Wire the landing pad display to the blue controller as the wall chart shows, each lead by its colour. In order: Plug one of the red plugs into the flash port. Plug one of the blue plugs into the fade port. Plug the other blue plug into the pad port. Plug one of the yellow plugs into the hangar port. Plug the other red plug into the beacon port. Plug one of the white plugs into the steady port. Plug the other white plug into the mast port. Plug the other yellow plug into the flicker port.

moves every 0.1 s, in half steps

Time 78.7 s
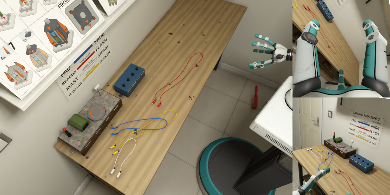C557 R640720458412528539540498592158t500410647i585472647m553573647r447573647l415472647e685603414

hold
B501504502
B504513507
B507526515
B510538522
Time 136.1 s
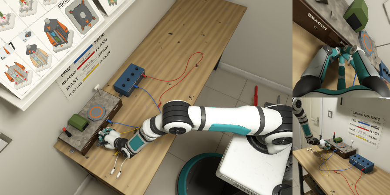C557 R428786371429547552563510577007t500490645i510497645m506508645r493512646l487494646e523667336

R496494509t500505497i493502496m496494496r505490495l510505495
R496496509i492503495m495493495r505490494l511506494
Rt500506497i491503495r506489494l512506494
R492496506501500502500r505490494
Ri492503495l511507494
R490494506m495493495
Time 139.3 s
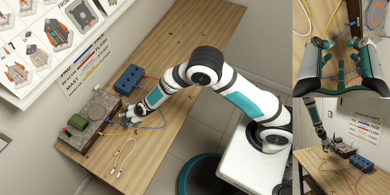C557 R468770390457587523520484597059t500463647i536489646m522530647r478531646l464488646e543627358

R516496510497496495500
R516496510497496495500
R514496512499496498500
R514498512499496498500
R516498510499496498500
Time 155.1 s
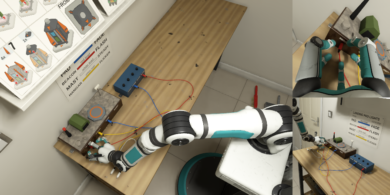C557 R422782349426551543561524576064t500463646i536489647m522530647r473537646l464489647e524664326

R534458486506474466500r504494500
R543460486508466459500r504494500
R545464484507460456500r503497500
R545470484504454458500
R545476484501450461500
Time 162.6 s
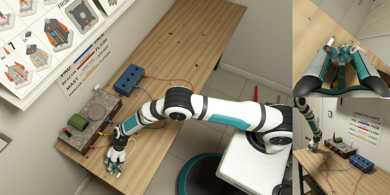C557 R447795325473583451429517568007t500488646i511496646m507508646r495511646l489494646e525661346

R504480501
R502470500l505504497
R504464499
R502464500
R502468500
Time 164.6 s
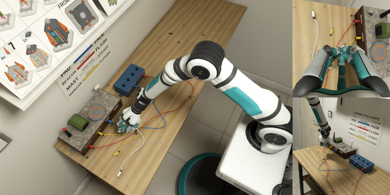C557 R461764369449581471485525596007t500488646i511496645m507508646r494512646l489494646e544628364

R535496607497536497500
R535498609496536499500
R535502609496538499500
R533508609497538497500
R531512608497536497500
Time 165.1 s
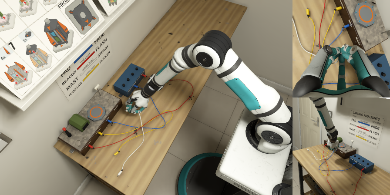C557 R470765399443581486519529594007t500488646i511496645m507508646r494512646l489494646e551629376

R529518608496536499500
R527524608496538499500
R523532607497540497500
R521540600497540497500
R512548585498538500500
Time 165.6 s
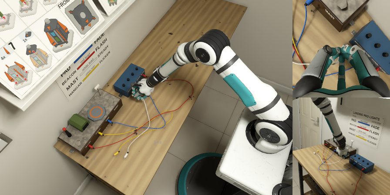C557 R477775431443582505554533578007t500488646i511496645m507508645r494512647l489494646e554637387

R504554569498532500500
R497550545499524498500
R494540523500518498500
R494520509
hold
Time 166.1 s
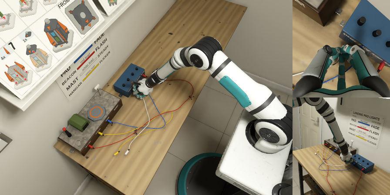C557 R476785440445583513566533567007t500488646i511496645m507508645r494512647l489494646e552649391

R502498500
hold
hold
hold
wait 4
R496496501500498502500
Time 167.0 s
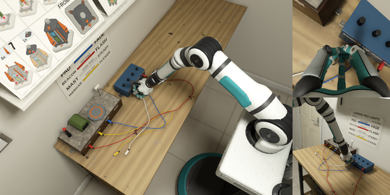C557 R476785440445583514566533567007t500488646i511496645m507508645r494512647l489494646e552649391

R489496503
R488498505
R488498505
R490496506501500502500
R493496502503500505500
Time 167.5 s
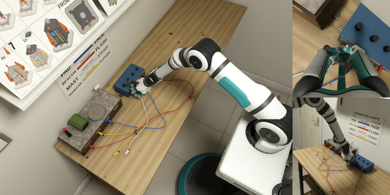C557 R473785442445582513566533568007t500488646i511496645m507508645r494512647l489494646e551651392

R498498500504502509500
R498498500507504514500
R500498500510504517500
R500498500511506521500
R500500500514508526500t500502499i498501499m499498499r504495497l504503498
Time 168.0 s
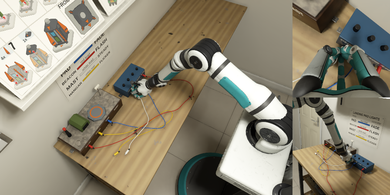C557 R473785442437575519564536568007t500489646i511496645m505508645r491511647l489495646e551652392

R501500502516508529500
R501500502518510529500
R499498504518510529500
R497500503518510529500
R497498505515508524500
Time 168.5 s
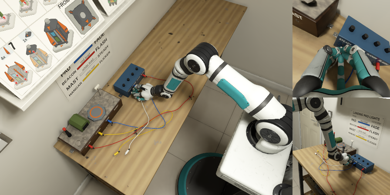C557 R474785441423555534560542568008t500489646i511496646m505508645r490511647l488495646e550658393

Rt500504498i496502498m499497498r506493496l506503497
hold
R490494506
Rt500503498r506494496
hold
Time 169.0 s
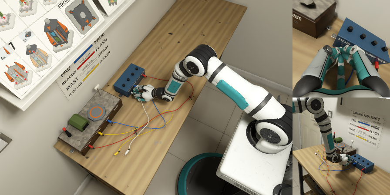C557 R474785441421548538559543569007t500489646i511496646m504508644r490511647l489495646e549660393

R493496504
R498496501
R500496500
R505496497
R510496494
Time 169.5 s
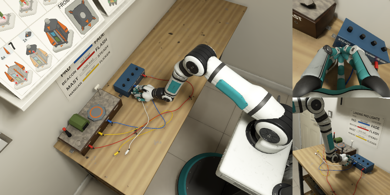C557 R474785441420547538558543569005t500489646i511496646m505507644r492510646l490496646e549660393

R514498493
R514498493
R510498494t500498501i501500501m503503502r501500500l499500501
Rt500501500i497501499m500499500r503497498l503501499
Rt500502499l504502498
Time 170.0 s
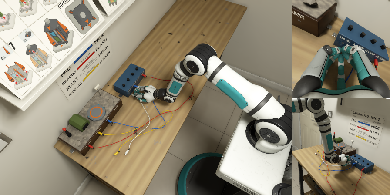C557 R477785440420546538558543569006t500489646i511496646m506508645r493510646l489496646e550659393

hold
Rt500500501i499500500m501501501r501499500l500501500
R502494499494498501500t500495500i504499500m504505501r498503500l495499500
R505490497480496499500t500492500i507498500m506507501r496506500l492497500
R506486493466494496500t500490500i509497500m507509501r495508500l490497500
R509484488455494489500t500491500i509497500m505508500r495507500l491497500
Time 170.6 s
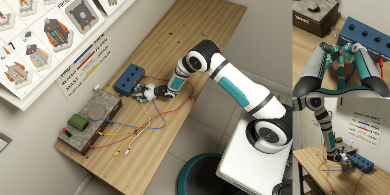C557 R477784439420552529557552564020t500481646i517494646m511514646r489515646l483494646e552655394

R511486482453494480500m503505500
R513490481459496474500t500498500
R512492478466500469500
R512494476478504466500
R512496474486506464500
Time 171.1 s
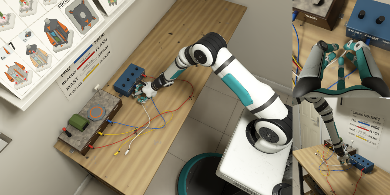C557 R481782432438578507572553544031t500476646i523492646m514519646r486519646l477493646e555645392

R513496472494508466500
R511498472502510467500
R515500465514516468500
R519504455525522467500
R520504460523518475500
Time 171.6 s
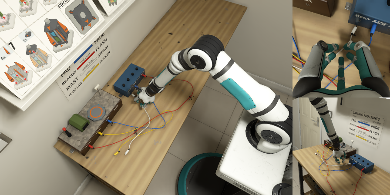C557 R485783423465591522590525536031t500476646i523492646m514519646r486519646l477493646e548638381

R514504475514510487500
R509504490509506498500
R506504493508504500500e492504490
R509502490510504500500
R504502491510504500500
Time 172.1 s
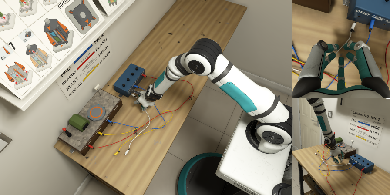C557 R486783421470590531592519533031t500476646i523492646m514519646r486519646l477493646e545636375

R507510487507504498500
R506500493507504498500
R508502494509504498500
R508502494508504500500
R506504493510504502500
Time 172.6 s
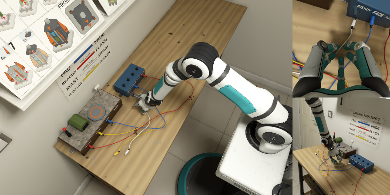C557 R487785419473588540594515531031t500476646i523492646m514519646r486519646l477493646e543638372

hold
R502500499
hold
hold
R504514501
R503530503
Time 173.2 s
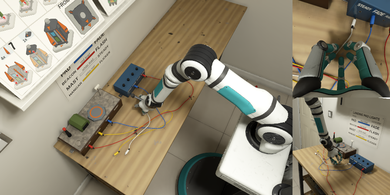C557 R487787419472587541594515531031t500476646i523492646m514519646r486519646l477493646e542639372

R503532503
R502524500
R504518499
R502510500
R502504500
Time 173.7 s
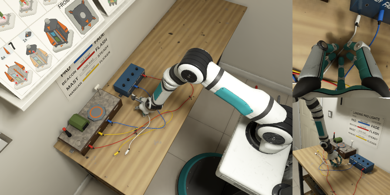C557 R487793419472587541594515531031t500476646i523492646m514519646r486519646l477493646e540645373

hold
hold
R504502499t500503500i498501500m499498500r502498500l502501500
R504504499t500506500i494502500m497495500r504495500l506502500
R505506497t500509500i491503500m495492500r505492500l508503500
R505506497t500510500i489503500m494491500r505492500l509503501
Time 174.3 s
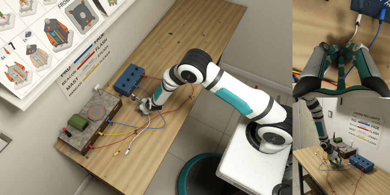C557 R487794419472587541594515531023t500480646i520493646m512517646r489516646l481494646e539646373

R505506497t500503499i496501498m497497498r501497499l502501499
R505506497t500505498i494502497m496495497r503495498l505502498
Rt500504498i495502497m496495497r503495498l504502498
R504504499
R504504499t500503499
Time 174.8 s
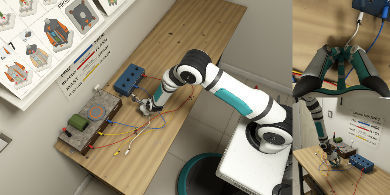C557 R488795418472587541594515531006t500488646i511496645m507509645r495508645l490496644e539646373

R504504499
R504506499
Rt500500501i502500502m500501501r498501502l497500502
Rt500499501i501500502r497502502l497501502
Rt500503498i497501498m497498498r500498499l501502499
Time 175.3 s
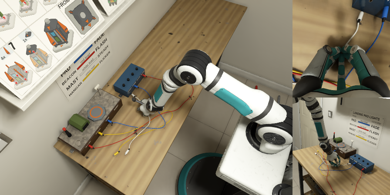C557 R488795418472587542594516531007t500487647i513496647m509510647r495508645l490495645e539646373

Rt500505498i494502497m495495497r502496499l503502499
Rt500505498r502496499
R504498499r501497499
R504492499r501497498l502503499
R507484498
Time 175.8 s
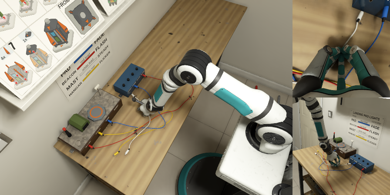C557 R488795418472587541594515531005t500489646i511496646m508509646r495508646l490496645e539646373

R512476493t500501500i500500501m499500500r498502501l499501501
R522476485l499500502
R530482478
R533488475
R535496474t500501499
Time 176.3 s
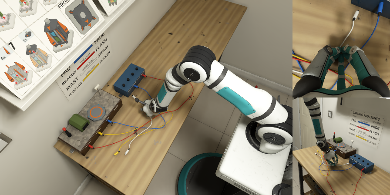C557 R494790413472587541594515531008t500488647i512496647m508510647r493510647l488496647e541639371

R532502477l501500499
R527506482
R517510490
R510510494
hold
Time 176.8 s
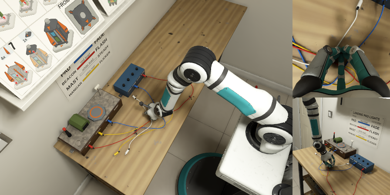C557 R499792409472587542594515531009t500488647i512496647m507510647r493510647l488496647e541639370

Rr501499500
hold
hold
R493482511503498503500t500497500i503499500m501502500r498503500l497499500
R480464524505496505500t500494500i506498500m504505500r496505500l494498500
R460452544509494506500t500491500i509497500m505508500r494508500l491497500
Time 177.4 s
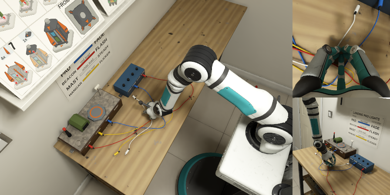C557 R497789411470585543593516532013t500485647i514495647m509512647r492512647l486495647e542637370

R446450563511494507500t500489500i511497500m507509500r493509500l489497500
R441458566510494509500t500489500i511497500m507510500r493510500l489496500
R444470560510494509500m505507500r495507500
R458486547509496506500
R473500533507496506500i502499500
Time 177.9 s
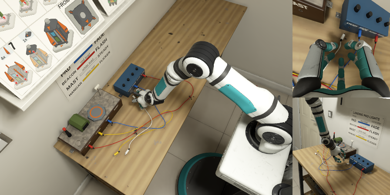C557 R482780427463579549590519539041t500471647i527492647m517523647r483523647l473491647e543638373

R488502516l499500500
hold
hold
R502498500
R500500502t500502500i498501500m499499500r501498500l502501500
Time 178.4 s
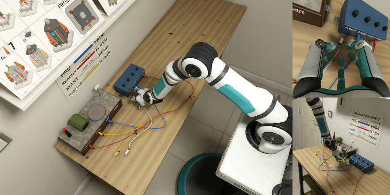C557 R480780429461578549589520540042t500471647i527491647m517523647r483523647l472491647e543640374

R496504507t500506500i495502500m497496500r503496500l505502500
R490508514r503496500
R487512519i496501500m497496500r503496500l504501500
R489514518498502500500t500504498i495501498m497496498r504495498l505502498
R490514516t500501500i499500500m499499500r501499500l501500500
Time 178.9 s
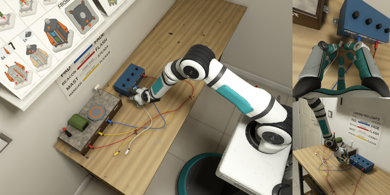C557 R477783432461578549590519540031t500477647i522493647m514519647r486519647l477493647e542644376

R490514516499502498500m500499500l501500500
R490516516497500497500i501500501m500500501
R490516516496500499500
R492518515498502500500
R493518513498502500500
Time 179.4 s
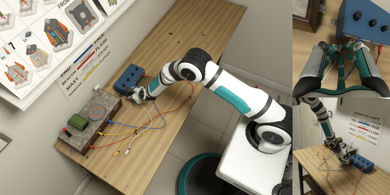C557 R474788437463580548591519538029t500478647i522493647m513518647r487518647l479493646e541650378

R494518509
R496514507500500500500
R499512504
R499506504
hold
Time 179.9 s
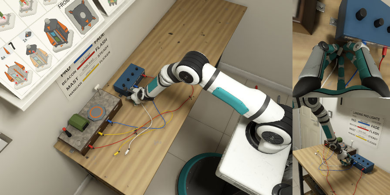C557 R472792438464580548591519538029t500478647i522493647m513518647r487518647l479493646e540655379

hold
hold
hold
hold
R504500499t500504500i496501500m498497500r502497500l503501500
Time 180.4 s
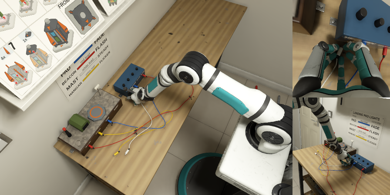C557 R472792438464580548591519538029t500478647i522493647m513518647r487518647l479493646e540655379

Rt500508500i493502500m496494500r504494500l506502500
R505502497t500506500i490503500m494492500r506491500l509503500
Rt500506500i494502500m496495500r504495500l505502500
R505500497t500505499i494502499m496495499r500499499l500500499
R505500497t500505498i495502497m497495497r503494496l505503497
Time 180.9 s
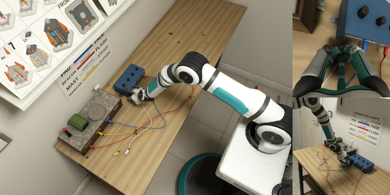C557 R473793438464580548591519538011t500488647i512496647m507510647r492513647l485494647e540655379

Rt500505497i493502496m496494496r505492495l508504496
hold
R504498499r503493497
Rt500502499
hold
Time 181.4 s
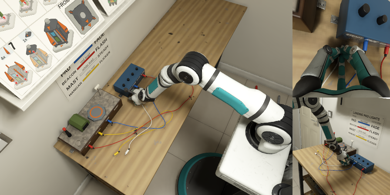C557 R473793437464580548591519538007t500489645i511496646m506508646r494512646l488494646e540655379

hold
R502500499
R502498499
R504494499
R506488499
R508484500500498502500
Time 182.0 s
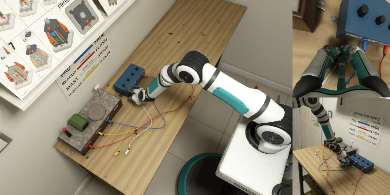C557 R473792437464580548591519538007t500489645i511496646m506508646r494512646l488494646e540654379

R508480500499494506500
R510478502498490508500
R510480502498490510500
R507482504497488512500
R503484503497486514500
